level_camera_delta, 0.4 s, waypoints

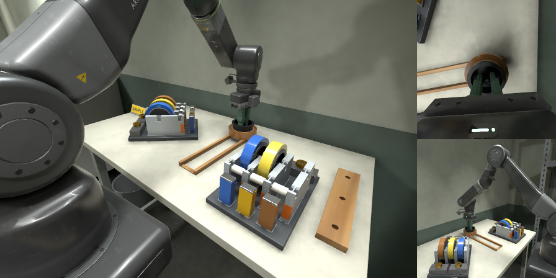R 127 280 650, 0 100 0, 75 0 66, 16. Base. Camera 331, 0 46 89, 100 -1 0

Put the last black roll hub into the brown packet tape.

R500519499500500500484
